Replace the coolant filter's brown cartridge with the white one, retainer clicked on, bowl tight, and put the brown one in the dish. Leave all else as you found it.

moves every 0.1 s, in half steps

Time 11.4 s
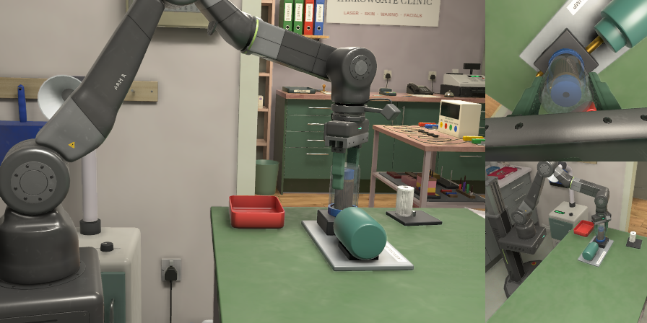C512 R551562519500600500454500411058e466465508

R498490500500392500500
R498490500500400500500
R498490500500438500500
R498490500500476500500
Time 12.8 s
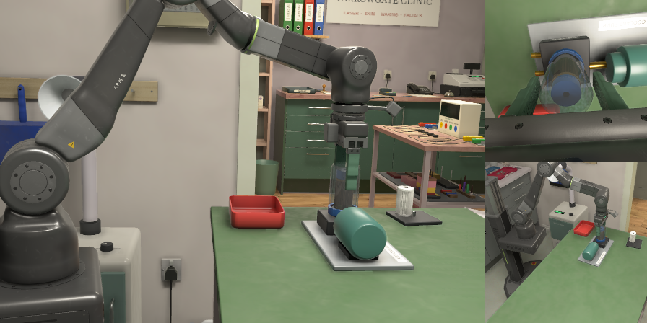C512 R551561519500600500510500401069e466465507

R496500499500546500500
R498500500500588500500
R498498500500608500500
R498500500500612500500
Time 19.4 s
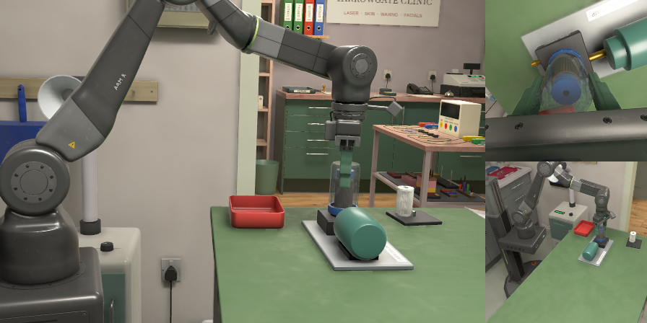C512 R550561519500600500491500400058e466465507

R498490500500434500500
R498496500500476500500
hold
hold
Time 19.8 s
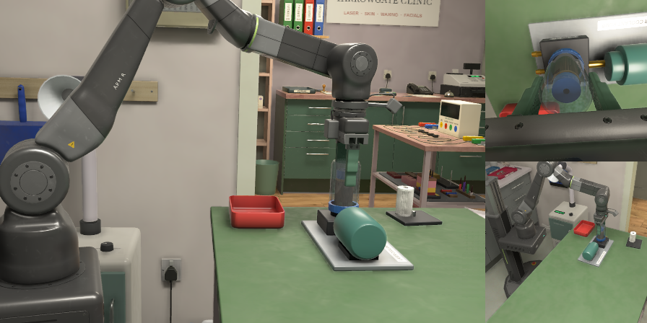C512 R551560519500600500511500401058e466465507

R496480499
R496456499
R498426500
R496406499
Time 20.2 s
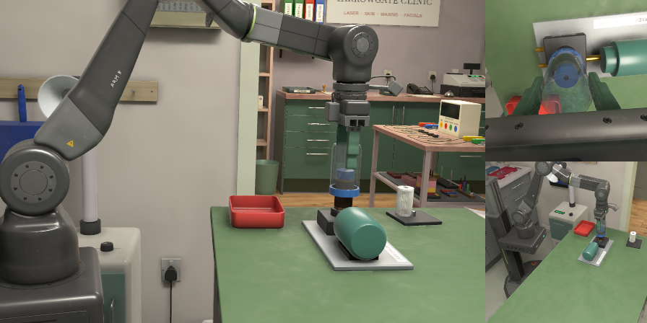C512 R550549519500600500511500401058e463463507

R486400491500502500500
R472408478500508500500
R448440456500520500500
R427474439500532500500
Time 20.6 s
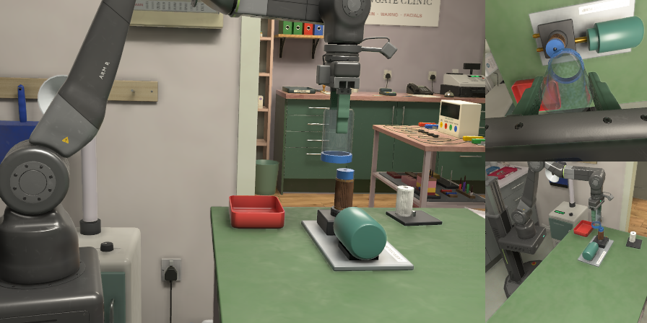C512 R543533512500600500500500400058e454458503

R415492431500536500500
R413500430500536502500
R420512434500536502500
R431530442500534500500
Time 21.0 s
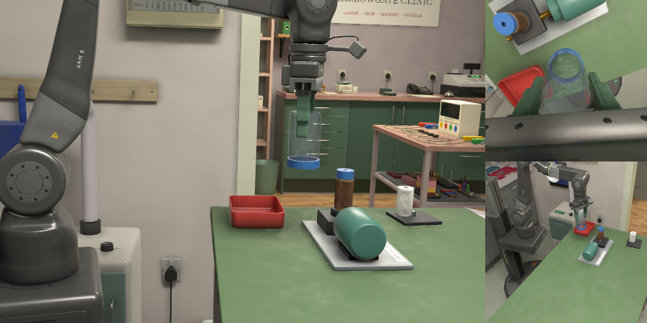C512 R525535498500600500473500404058e438450495

R449562461500522500500
R470592477
R488608491
R497608497
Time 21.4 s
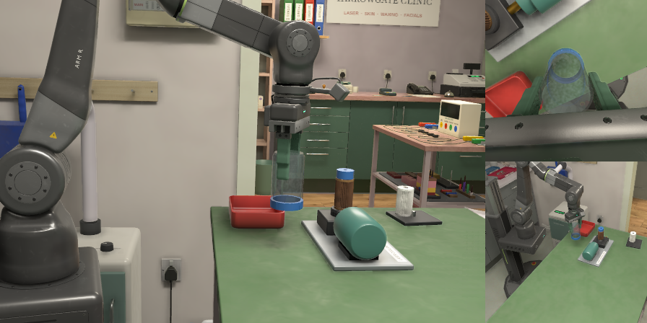C512 R520555493500600500467500406058e438450494

R498590500
R498570502
R498548502
R498534500
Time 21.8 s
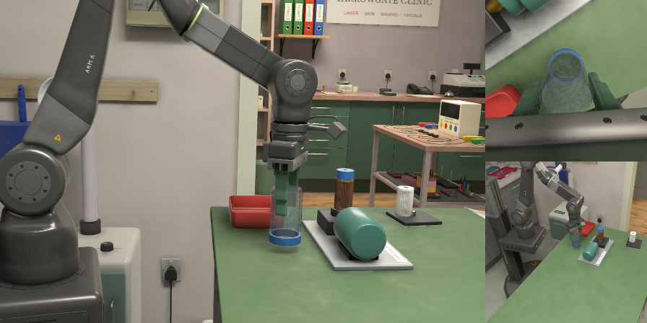C512 R520569493500600500467500405058e446453495

R498526500
R498520500
R500512500
hold
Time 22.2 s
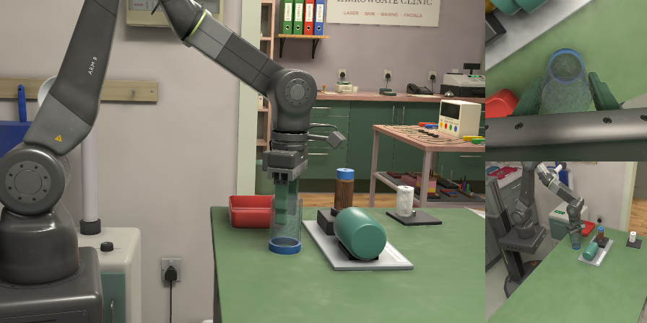C512 R520572493500600500467500406058e449454496

hold
R498498500
hold
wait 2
R500500500500500500513
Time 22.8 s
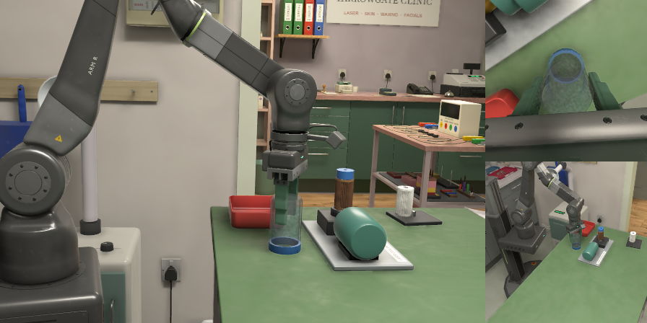C512 R520572493500600500467500405058e448454496

hold
hold
hold
hold
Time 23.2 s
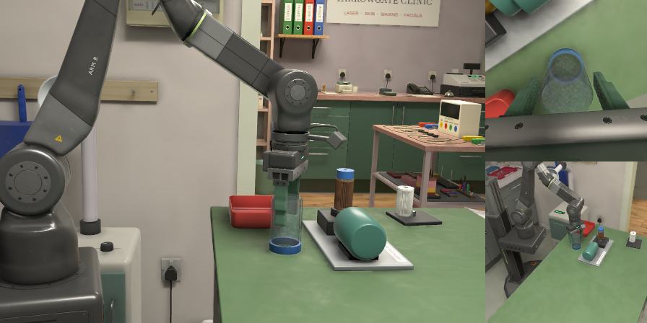C512 R520572493500600500467500405071e449454496

hold
R496492499
R496480499
R498462502
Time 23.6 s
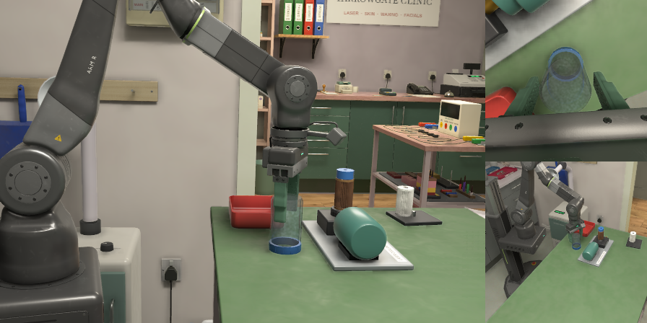C512 R520570493500600500467500405071e448454496

R500438502
R505418505
R519414516
R538428533500496500481
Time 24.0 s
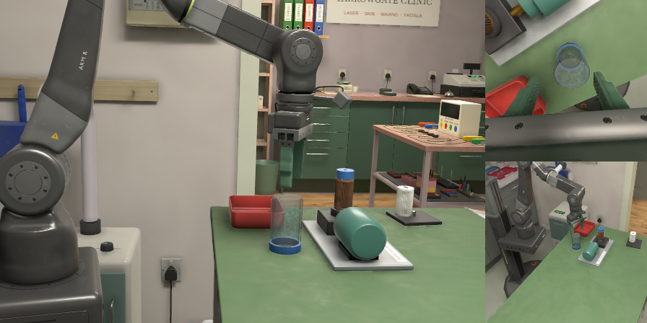C512 R523553496500600500468500405071e441451495

R559456549500492500500
R571482560500490500500
R576496565500490500500
R575500563500490500500
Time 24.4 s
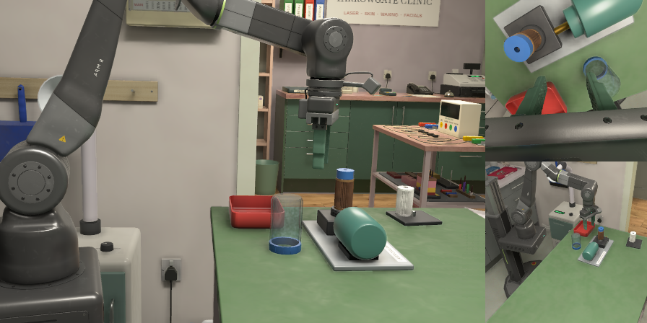C512 R538549509500600500474500403052e451456500

R569500558500492500500
R557500549500492498500
R542500535
R524498520
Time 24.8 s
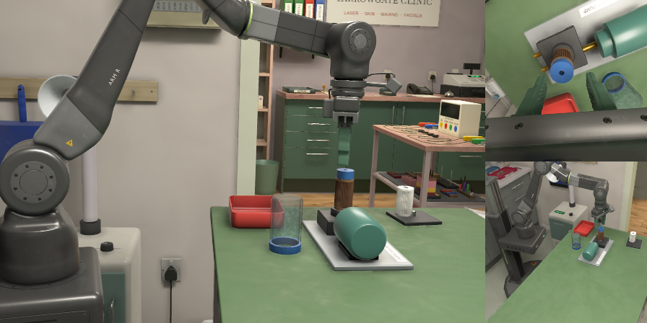C512 R550550518500600499479499402052e461462506

R510498508500498500500
hold
hold
R496514499
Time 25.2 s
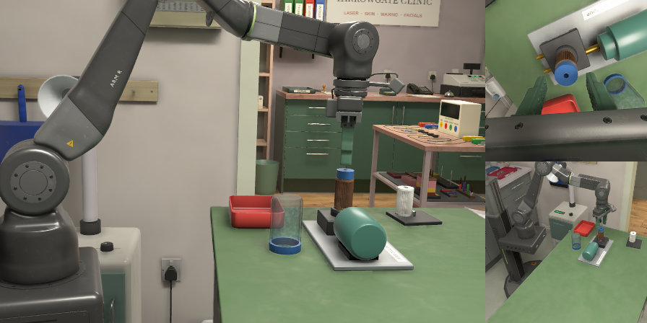C512 R551550519500600499480499402052e463463507

R498528500
R498532500
R498528500
R498516500
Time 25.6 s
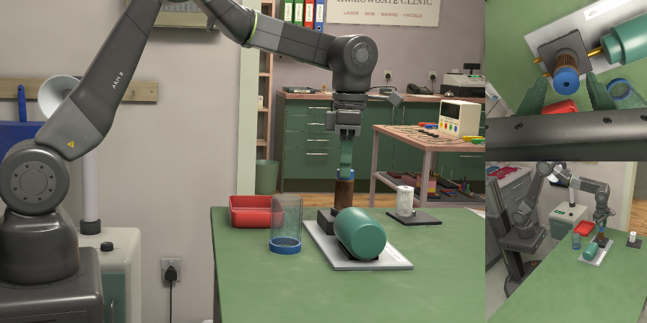C512 R550557519500600499480499402052e464464507

R498504500
R498498500502500498500
R498498500502500498460
R498498500500500500460
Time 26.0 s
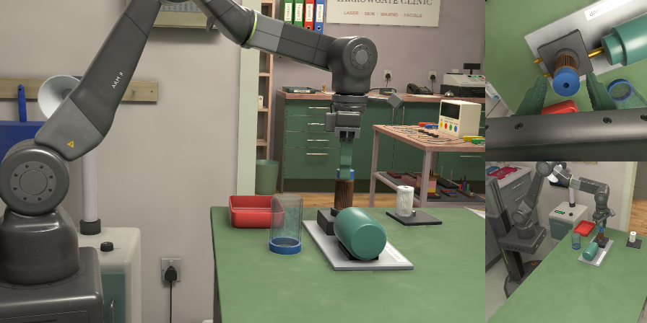C512 R550557519500600500480500402052e464464507

R498498500500500500460
hold
hold
R498500500500500500465
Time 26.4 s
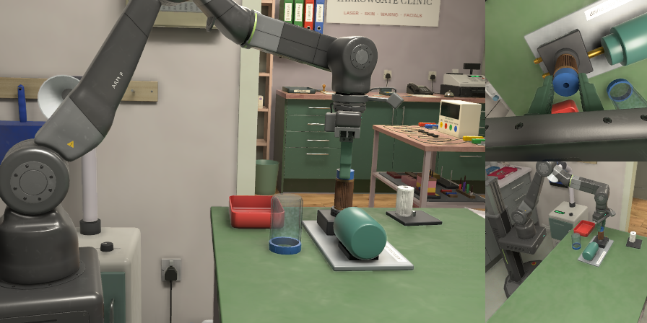C512 R550557519500600500480500402031e464464507

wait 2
R498474500
R498430500
R496418499
R496454499
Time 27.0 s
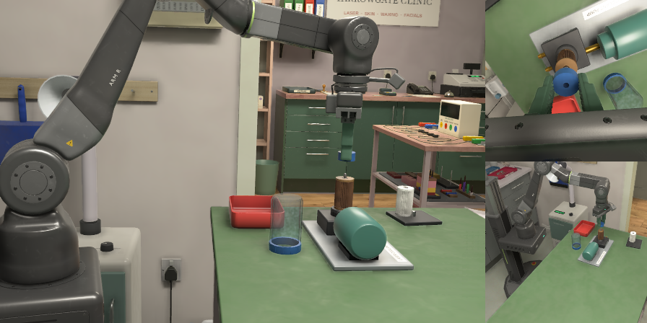C512 R550546519500600500480500402031e461462506

hold
hold
hold
hold
R492498519500496500500
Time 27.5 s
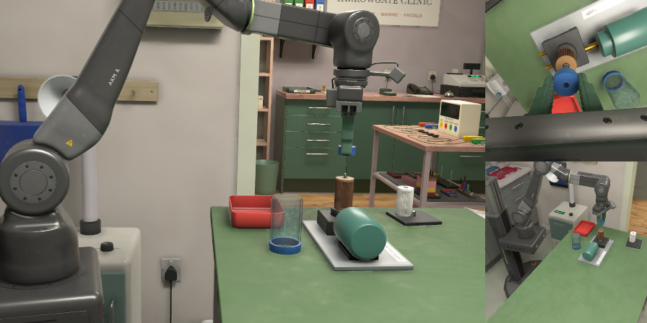C512 R550545519500600500480500402031e461462506

R485500540500492500500
R478500567500488500500
R471500586500482500500
R467510599500478500500
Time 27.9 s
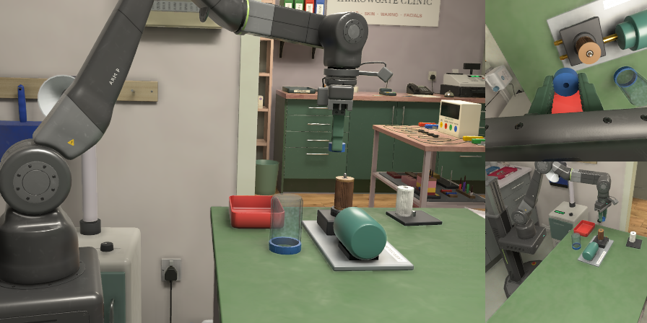C512 R546545532500600500489500401031e459462511

R467526597500476500500
R473556578500482500500
R480582555
R489600530502498500500
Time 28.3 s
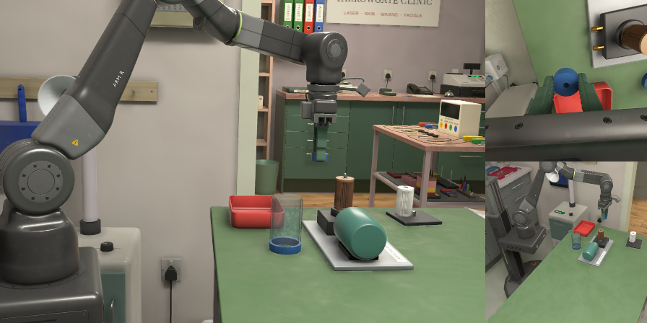C512 R541556549500600499501499400031e459465519

R496606511
R498600500
R498586498
R498562498
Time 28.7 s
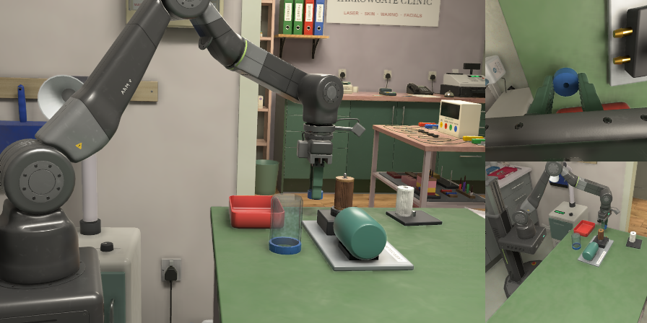C512 R540578551499600500502500400031e466471524

R497544497
R498528498
R498524498500498498521
hold
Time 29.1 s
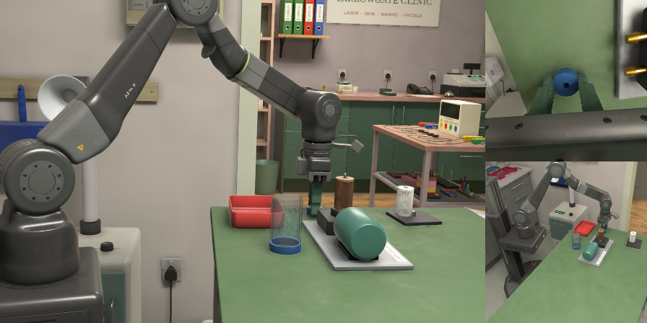C512 R540586550500600500502500400031e468473525

R498502500500500500500
hold
hold
hold
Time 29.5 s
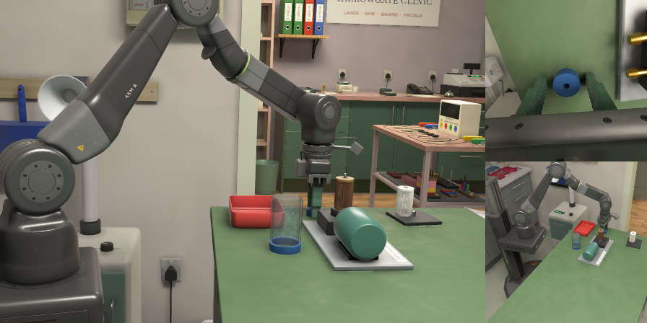C512 R540586550500600500502500400052e469474526

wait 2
R498482498
R498462498
R498434500
R498416498
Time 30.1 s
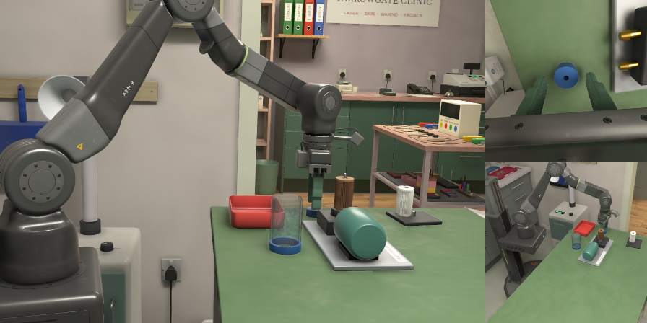C512 R540579550500600500502500400052e466471524

R501404494
R503402486
R509410465500506500500
R517424440500512500500
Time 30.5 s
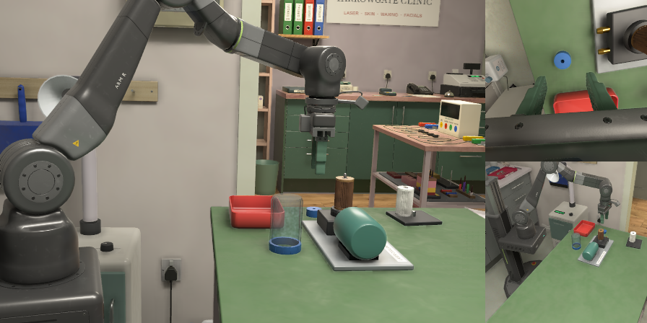C512 R541559547500600500501500400052e460465519

R524452417500518500500
R528476408500520500500
R528492408500520500500
R526498416500518500500
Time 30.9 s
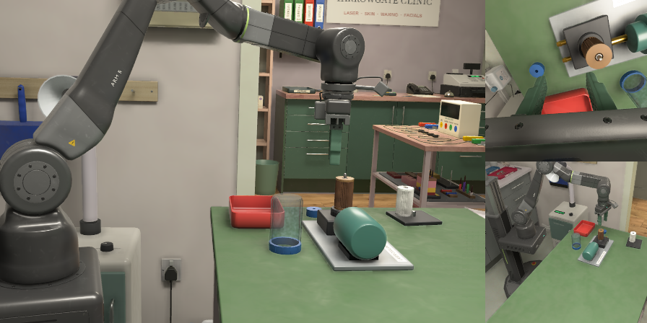C512 R547552529500600500487500401052e461463510

R518500434500514500500
R511500457498508500500
R504498480
hold
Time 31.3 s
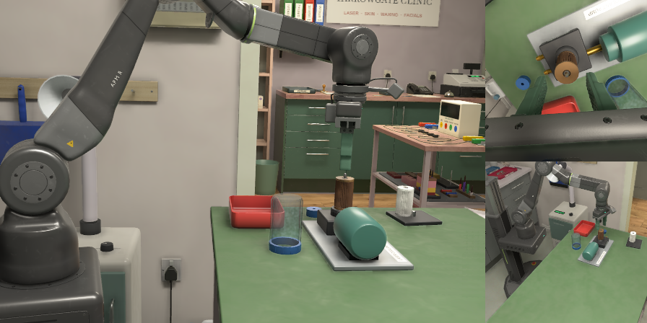C512 R550552519500600500480500402052e463464507

R498498500500500500500
hold
R498502500
R498516500
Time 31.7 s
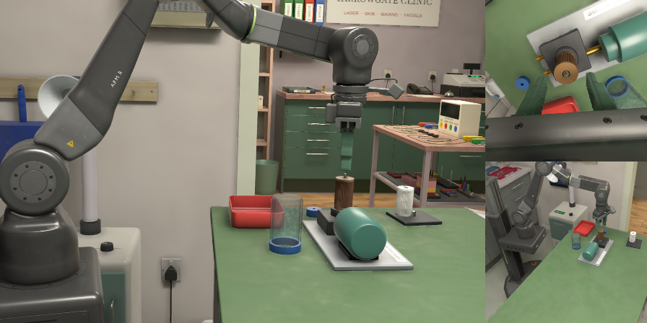C512 R550553519500600500480500402052e463464507

R498530500
R498544500
R498552500
R498546500
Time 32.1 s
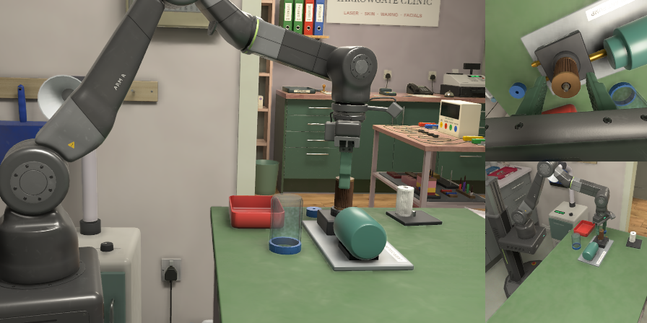C512 R550563519500600500480500402052e466466508

R498536500
R498518500
hold
hold
R498498500500500500479
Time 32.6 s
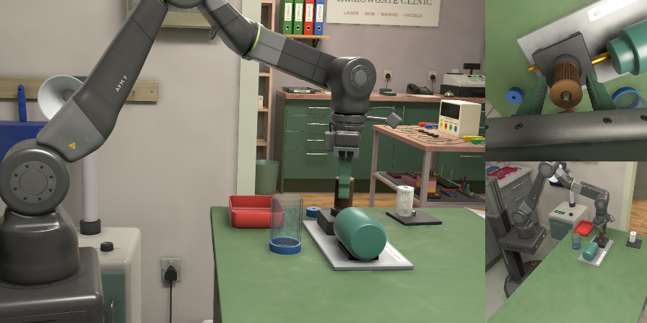C512 R550566519500600500480500402052e468467508

hold
hold
hold
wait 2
R498496500
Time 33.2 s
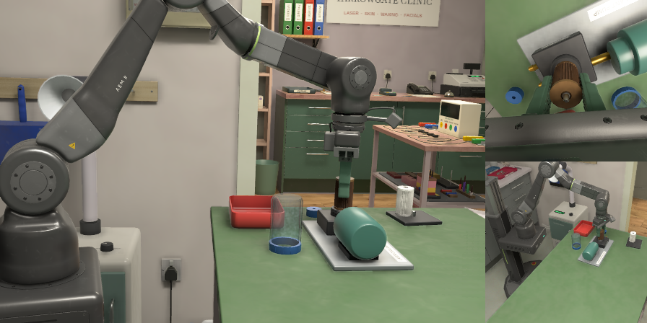C512 R550566519500600500480500402035e468467508

R498482500
R498462500
R498434500
R496416499
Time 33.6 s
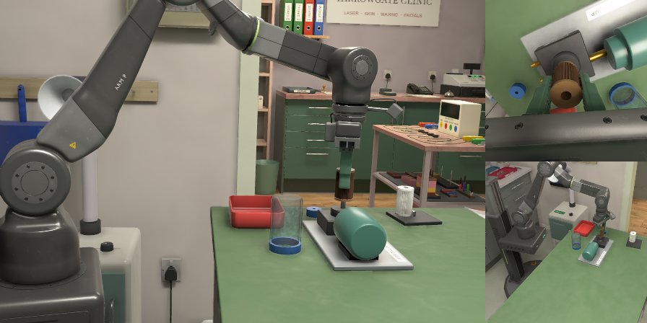C512 R550560519500600500480500402035e466466507

R498398500
R498398500
R494408501
R485430505
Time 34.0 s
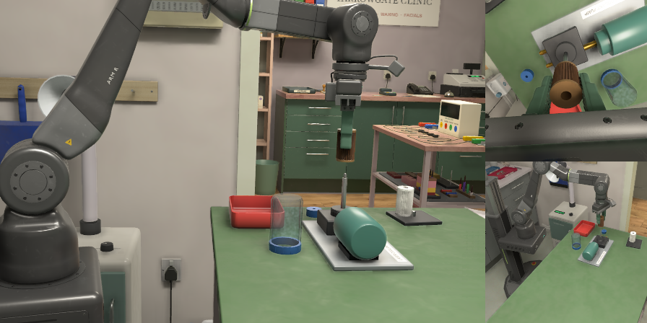C512 R550540519501600500480500402035e460461506

R465474519500494502500
R440488532500488500500
R418494540500484500500
R406494545500482500500
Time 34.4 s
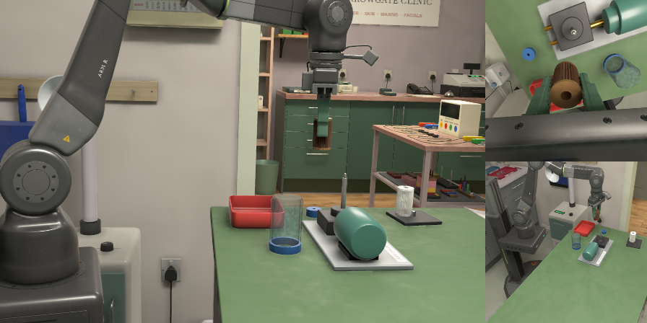C512 R536537526501600500489500401035e450456506

R404502547500480502500
R404506547500480502500
R409520544502478500500
R416538541502478500500
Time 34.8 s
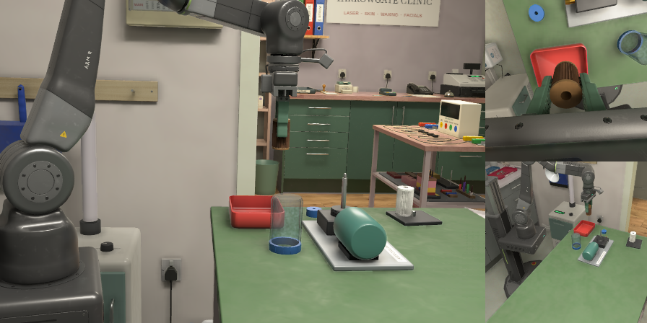C512 R516540536500600500505500400035e436451505

R434564531
R455584521500496500500
R478592510
R491586504
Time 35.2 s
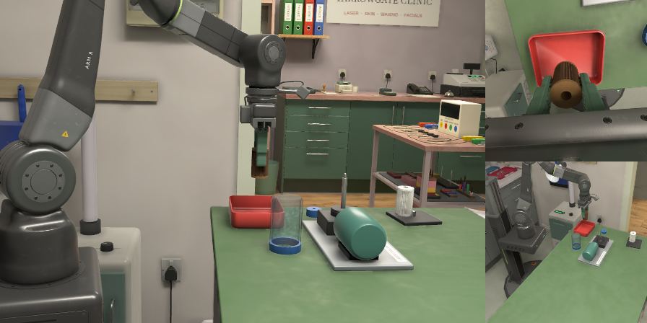C512 R508558540500600500509500400035e435451508

R496566499
R498544498
R498520498
hold
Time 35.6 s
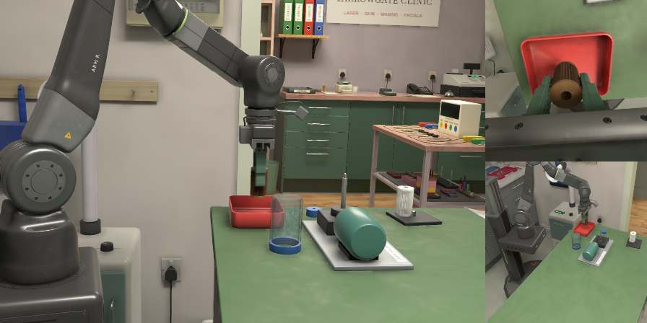C512 R508567540500600500508500400035e439453511

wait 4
R500498500
hold
hold
hold
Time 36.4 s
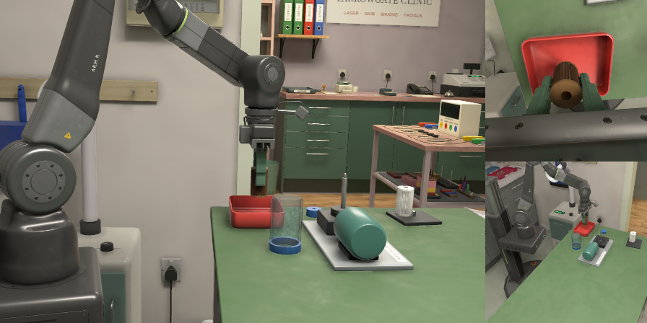C512 R508567540500600500508500400035e439453511

R498518498
R498536498
R500544498
R500542498
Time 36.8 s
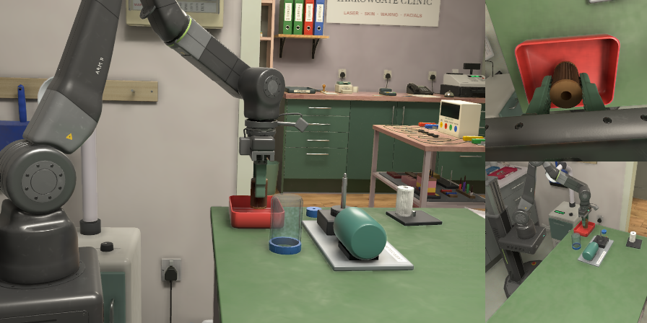C512 R508574540500600500508500400035e442455513

R498534498
R498524500500500500519
R498512500
hold
